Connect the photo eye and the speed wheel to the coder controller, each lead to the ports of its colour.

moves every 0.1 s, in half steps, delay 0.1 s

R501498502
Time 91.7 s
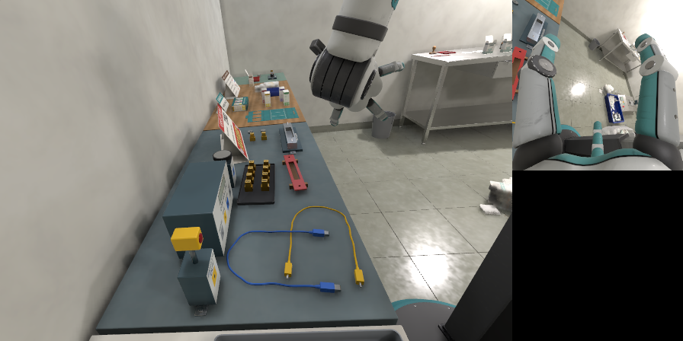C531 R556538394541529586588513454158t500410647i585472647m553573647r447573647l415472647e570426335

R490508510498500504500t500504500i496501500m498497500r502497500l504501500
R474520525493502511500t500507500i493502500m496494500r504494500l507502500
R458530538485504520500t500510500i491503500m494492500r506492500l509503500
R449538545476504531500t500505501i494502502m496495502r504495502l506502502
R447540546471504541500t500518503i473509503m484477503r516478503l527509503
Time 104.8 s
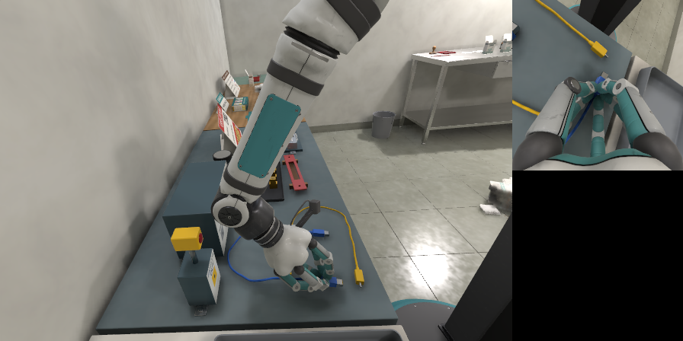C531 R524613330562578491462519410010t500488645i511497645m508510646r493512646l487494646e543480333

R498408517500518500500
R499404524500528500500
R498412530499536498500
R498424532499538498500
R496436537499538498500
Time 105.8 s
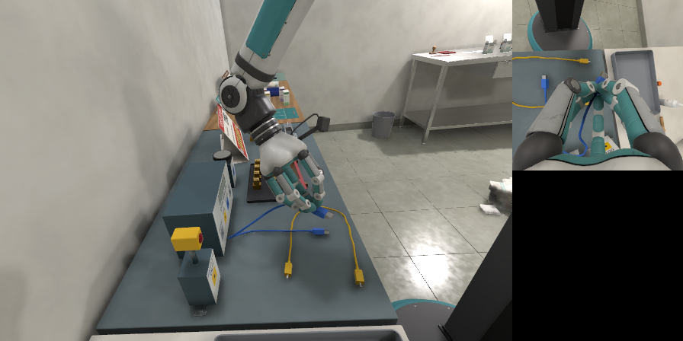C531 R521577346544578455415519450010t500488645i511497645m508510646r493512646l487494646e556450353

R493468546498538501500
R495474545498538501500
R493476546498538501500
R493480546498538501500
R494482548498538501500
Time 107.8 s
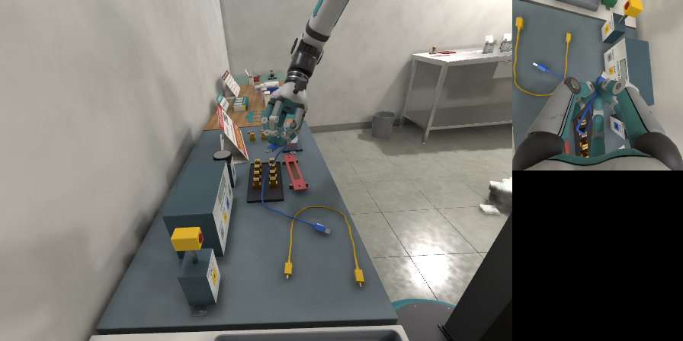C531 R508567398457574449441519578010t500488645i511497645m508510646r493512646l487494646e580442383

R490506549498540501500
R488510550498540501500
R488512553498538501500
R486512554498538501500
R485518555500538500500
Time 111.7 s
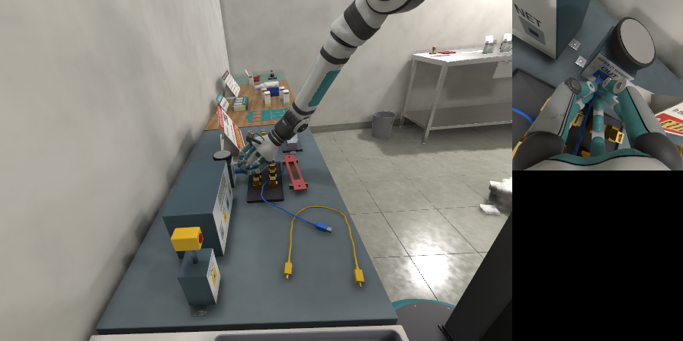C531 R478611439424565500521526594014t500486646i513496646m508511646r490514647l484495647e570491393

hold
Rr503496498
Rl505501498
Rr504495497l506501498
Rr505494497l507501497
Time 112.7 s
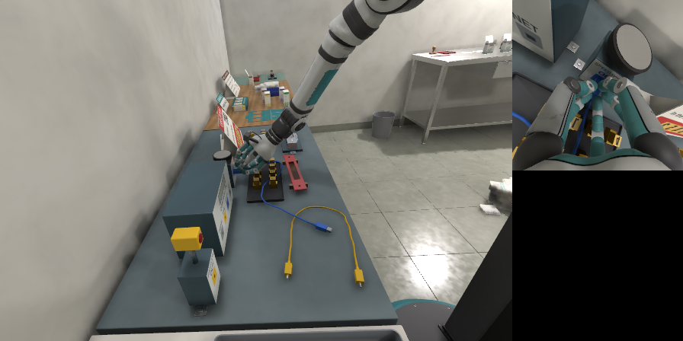C531 R477610439424565500521525594015t500486646i514495646m508512647r489514648l483495648e570491392

R462490497
R460490498r508491494l511502495
Rr510490493l513502494
R465494497502498506500r512489493l516501494
Rr514488492l517501493
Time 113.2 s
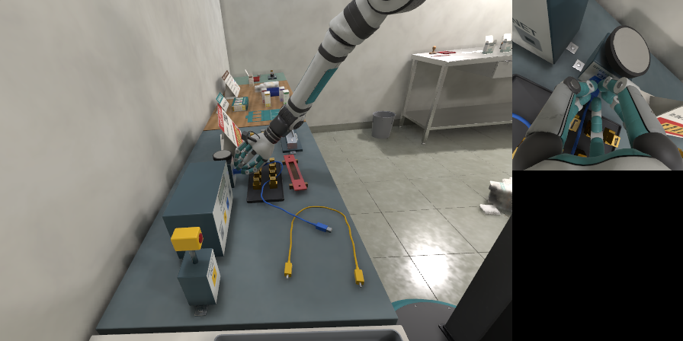C531 R476609439426567500522525594017t500486646i514495646m508512647r486516649l479496648e569491391

Rt500499500i501500500m501501500l518501493
R480496498t500495501i504499501m503504500r513490492l515499493
R504498499t500492501i508498501m505506500r511493492l512498493
R519484498t500490500i510497500m506508500r508497492l507496493
R523456497t500489500i511496500m507509500r502502494l498496495
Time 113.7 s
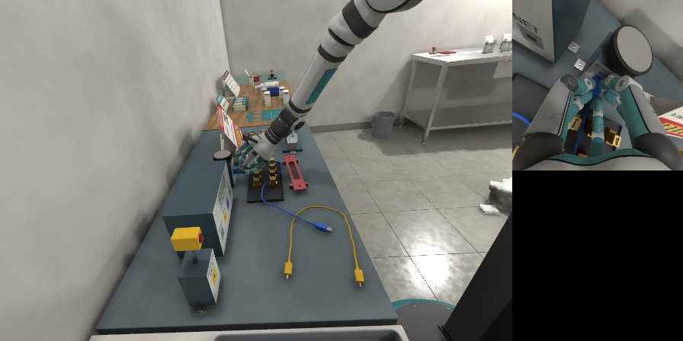C531 R477609439424565499521525595022t500478647i520494647m512517646r494512643l489494643e570488392

R531434491498496501500t500489500i511496500m507510500r491511501l484496502
R542418485497490500500t500489500i511496500m507510500r486516505l479496505
R552420472498474501500t500491499i510497500m506508500r486514505l481497504
R560430456501454502500l488498502
R561450448503438500500l494499501
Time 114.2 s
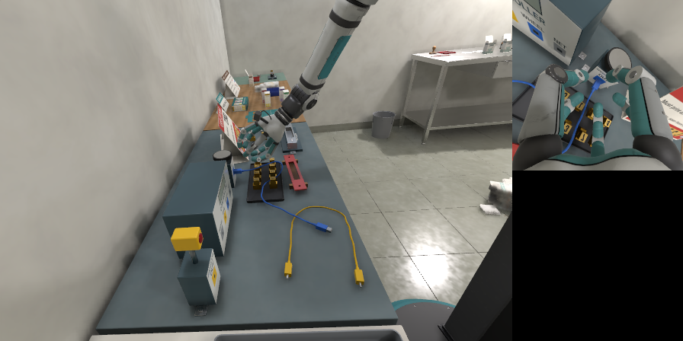C531 R489590432425564485502525597057t500463646i535489647m522530646r479529646l466489646e576468394

R553468448504434499500t500499500
R546482449504432499500
R542488449506432498500
R539494452509432498500
R534498453510432497500
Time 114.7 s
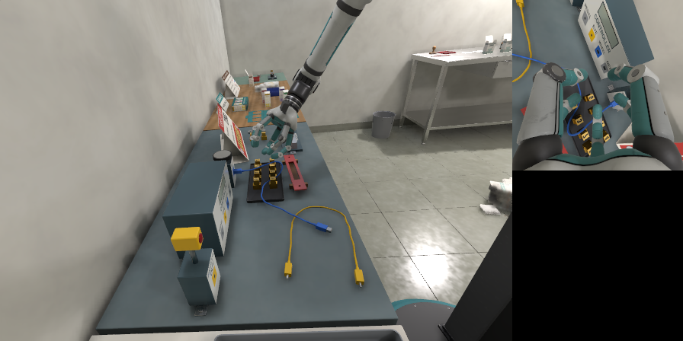C531 R501585418447567448445519581060t500462646i536488647m522531646r478530646l464488646e578468396

R531502453510434497500
R530504454512434496500
R530506454512434496500
R529508452512434496500
R529508452513434497500
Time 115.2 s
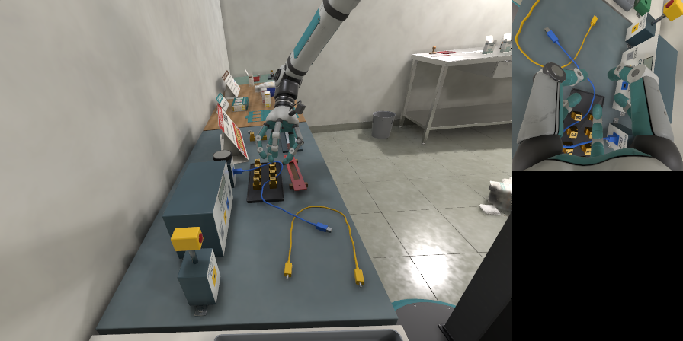C531 R510587405487575435408515536060t500462646i536488647m522531646r478530646l464488646e571472391

R527510453512434499500
R527512451512436499500
R527516451512436499500
R529518449509434498500
R530522448505434496500
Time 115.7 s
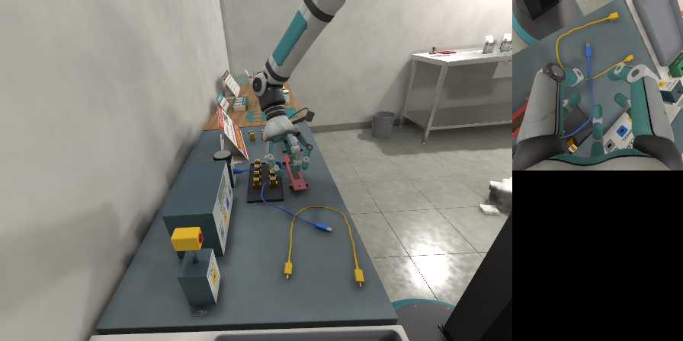C531 R518591393525581447404515477060t500462646i536488647m522531646r478530646l464488646e562471381

R534530446501436494500
R534536443499438493500
R534544446495452491500
R535550450494470489500
R530548464495486491500
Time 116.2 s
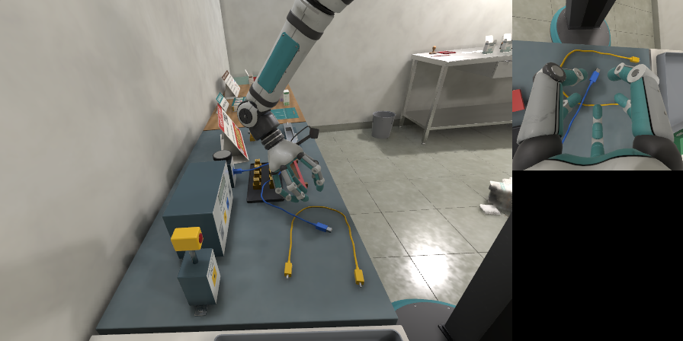C531 R528602379553577464427520435060t500462646i536488647m522531646r478530646l464488646e554477370

R523540477
R514526489499500498500
R505510496
hold
hold
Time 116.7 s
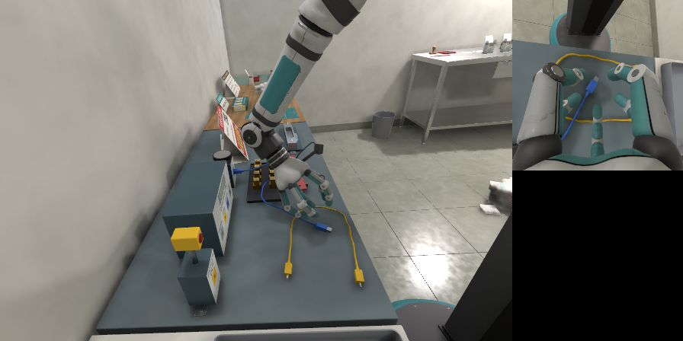C531 R531609376556575464429521433060t500462646i536488647m522531646r478530646l464488646e553482369

R503500498i499500500
R505514493500502500500t500503500i496501500m498497500r502498500l503501500
R508530491500504500500t500506500i493502500m496494500r504495500l507502500
R508540491t500509500i490503500m494492500r506492500l510503500
R509542493501502502500t500504500i495502500m497496500r503497500l505502500
R508534494t500504500i495502500m497496500r503496500l505502500
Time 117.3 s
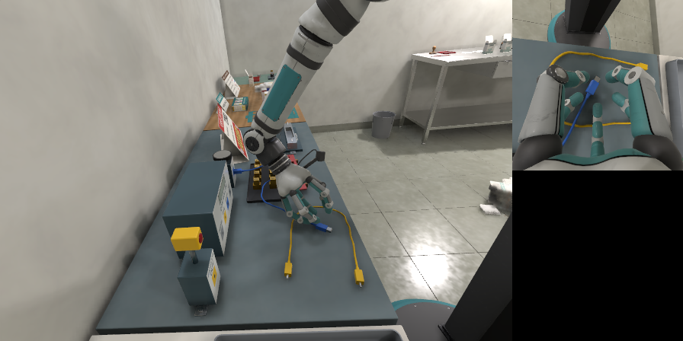C531 R532616374555575463428521434045t500469646i529491647m518525647r482525646l471490647e553488369

R505524496t500501500i498501499m499499500r501499500l501501500
R503512498t500503499i495502498m497496498r503496498l505502498
Rt500501500i499500500m499499500r500499500l501500500
Rt500499500
R502498499t500502499i497501499m498498499r501498499l503501499
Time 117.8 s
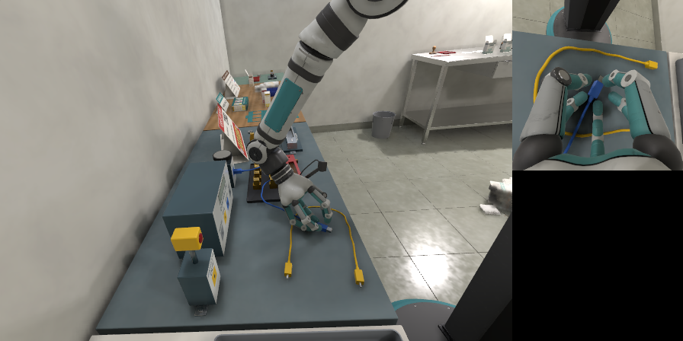C531 R533621374554575463427521435038t500471646i525492646m515521646r484521646l475492646e552491369

Rt500502499m498497498r502497499
hold
R502498499t500501500
Rt500498502i503499502m502502502r498502502l497499502
Rt500498501i502499501r498502501l498499501
Rt500501500i498501500m499499500r501498500l502501500
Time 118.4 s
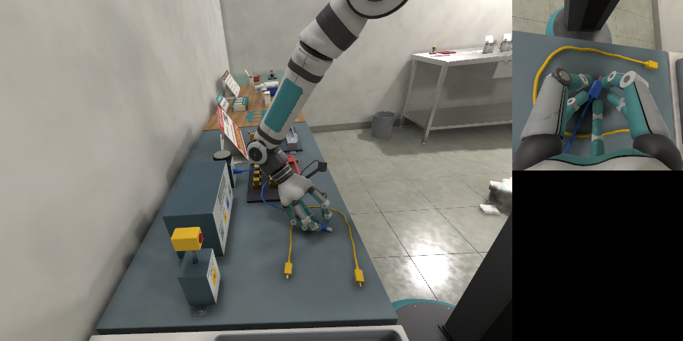C531 R533621374554575463427521435037t500472646i524492646m515521646r485520646l476492646e552491369

R502498499t500502500i502499500m500501500r499501500l498500500
Rr499501501l498499501
R500500500t500501501i498500501m499499501r501499501l501500501
R497504502t500505501i494502501m497495501r504496501l506502501
R495506504t500508500i490503500m495492500r505493500l509503500
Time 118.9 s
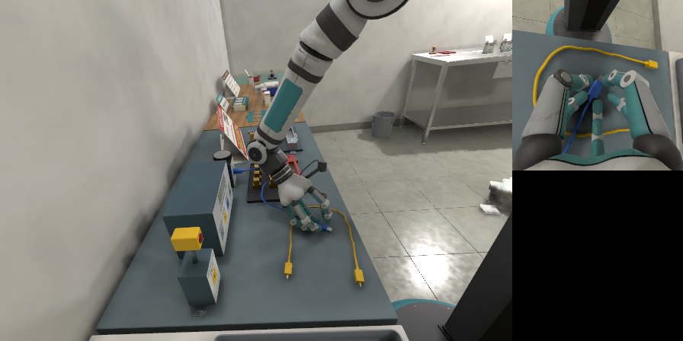C531 R532621374554575463427521435032t500475647i522493647m514519647r487519646l479492647e552492369

R498506501t500510500i489504500m493491500r505492500l510504500
Rt500506500i494502500m496495500r502495500l505502500
R502502499t500506500i495502500m497496500r499500500l500501500
Rt500503499i496502498m498497498r501496499l504503498
Rt500504498i494502497m496495497r502494498l506504497
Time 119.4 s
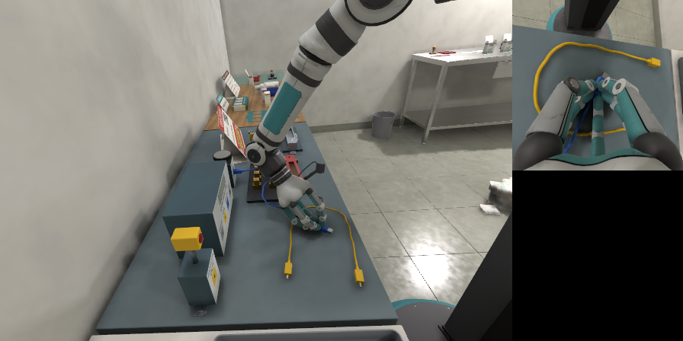C531 R532622374554575463427521435013t500486647i512496647m508511647r492513646l486494647e553494369

R502498499t500503498i495502497r503494498
R502494499
R503484500
R501470502
R498458501500504500500
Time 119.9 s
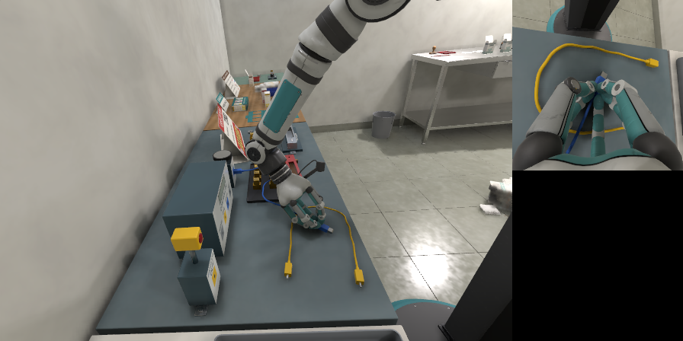C531 R532619374554575463427520435010t500487646i510497646m507510646r494512646l488494646e552490369

R497448502499512498500
R497448505499520498500
R495458507500528500500
R497466505498534501500
R495472507497536500500
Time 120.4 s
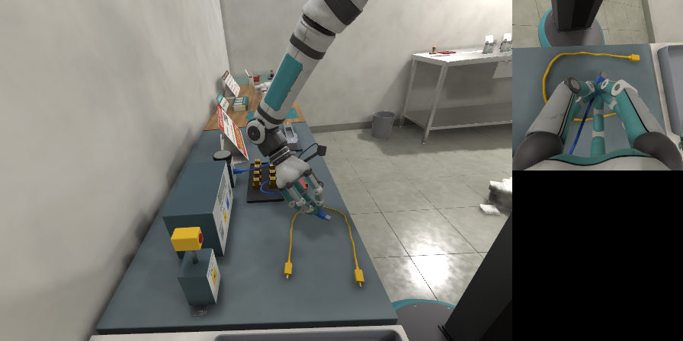C531 R530607375545575452415520451010t500487646i509497646m507510646r494512646l488494646e555480373

R493476508497536500500
R493478508497536502500
R493480508498536504500
R493480508497536502500
R492482506497536502500
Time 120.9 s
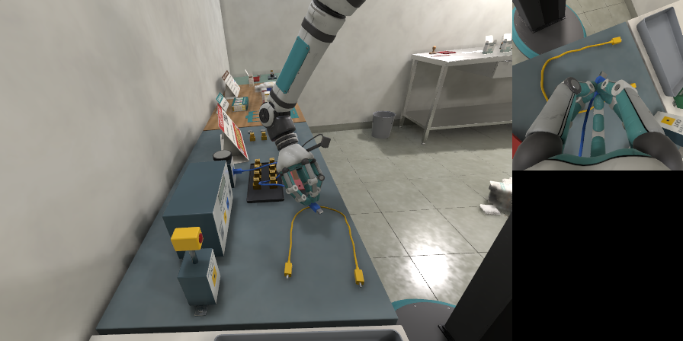C531 R527602377525574438403518482010t500487646i509497646m507510646r494512646l488494646e561474380

R491484507497536502500
R492486509497536502500
R491488507497536502500
R491490507497536502500
R491492507495536504500
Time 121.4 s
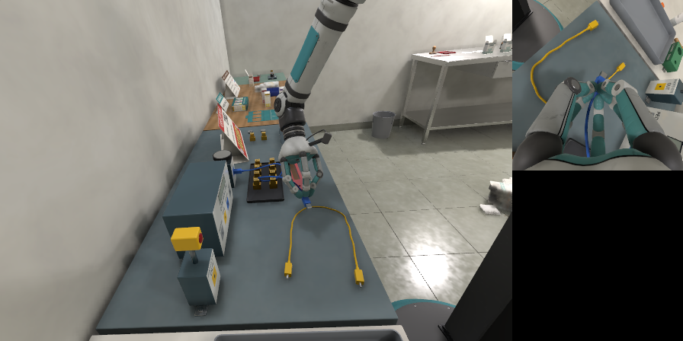C531 R523599380501573431403516515010t500487646i509497646m507510646r494512646l488494646e566469385

R491492507495536504500
R491492507497536502500
R489494509497536502500
R488496507495536504500
R488496507495536504500
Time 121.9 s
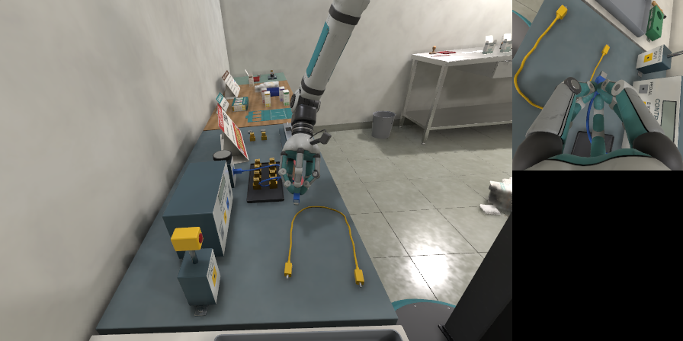C531 R518598382476569432413515547010t500487646i509497646m507510646r494512646l488494646e570466388

R489496506496536501500
R489498506496536501500
R488500507496536501500
R488500507496536501500
R487500505496536501500
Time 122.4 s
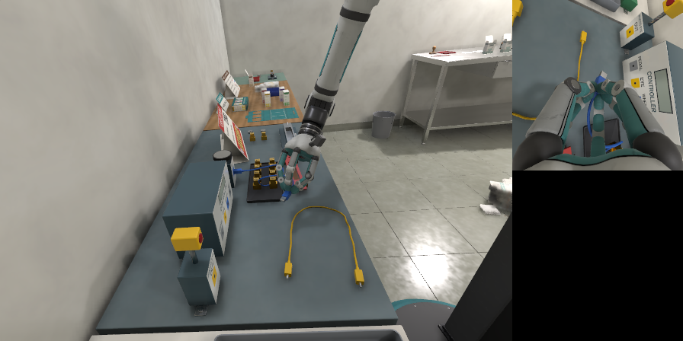C531 R514598385454567442434518573010t500487646i509497646m507510646r494512646l488494646e573464390

R487500505496536501500
R487502505496536501500
R487502505497536500500
R487504505496536498500
R485504504496536498500
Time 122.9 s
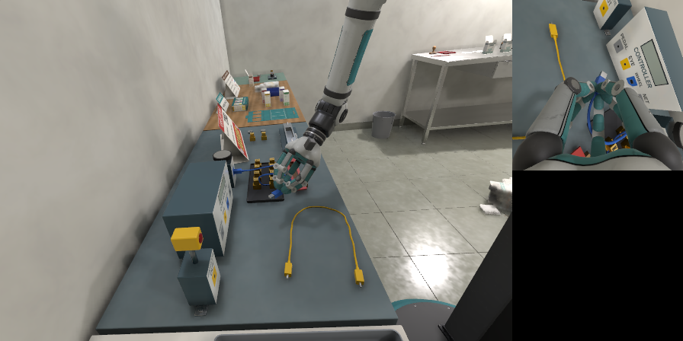C531 R509599387437565458462521590010t500487646i509497646m507510646r494512646l488494646e573462389

R484506505497536500500
R484508505497536500500
R481508505496536498500
R481510505497536500500
R478512504497536500500
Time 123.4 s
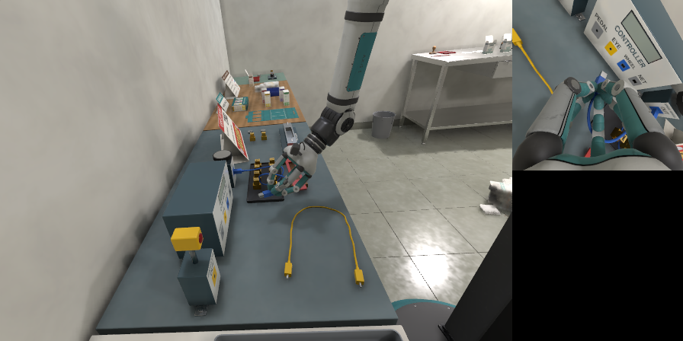C531 R503601390427565479494525597010t500487646i509497646m507510646r494512646l488494646e569462385

R474518505499536498500
R464522506503536500500
R454528506504528502500
R448534505503516500500
R448528505503506500500
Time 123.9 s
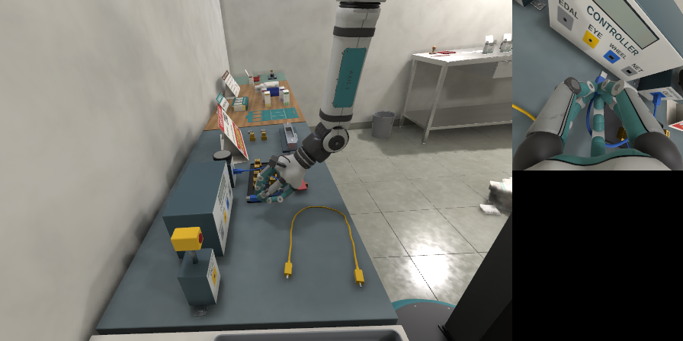C531 R492609392424565500520524595010t500487646i509497646m507510646r494512646l488494646e560470378

R458516502
R474506500
R490498500
hold
hold
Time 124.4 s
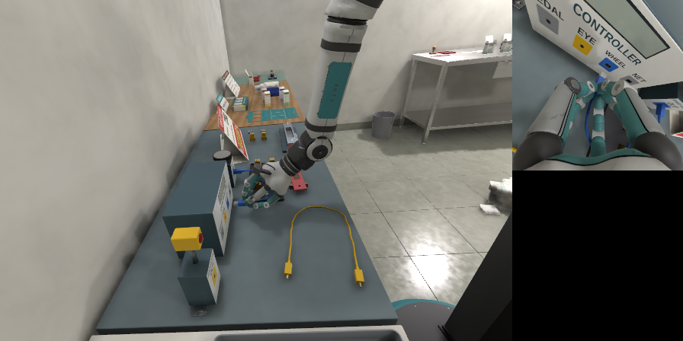C531 R485612392424565500521523595010t500487646i509497646m507510646r494512646l488494646e558473376

hold
R496498498
R489498499503502500500
R486496498
R486494498502500499500
R487496500502500499500
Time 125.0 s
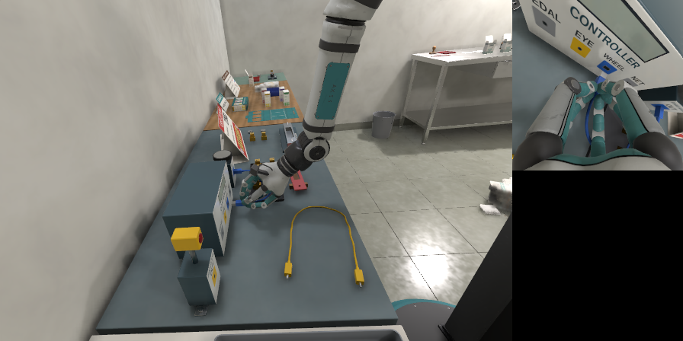C531 R483612392424565502521522595010t500487646i509497646m507510646r494512646l488494646e557474374

R490498500
R490498500
R487496500
R492496499
hold
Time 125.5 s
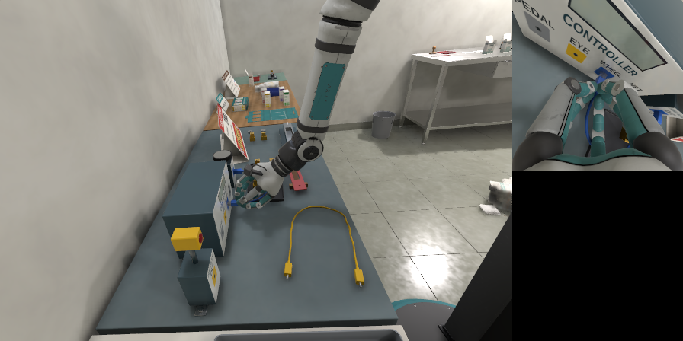C531 R480612392425566502522522595010t500487646i509497645m507510646r494512646l488494647e556474373

hold
hold
R502498499500500500500
hold
hold
hold
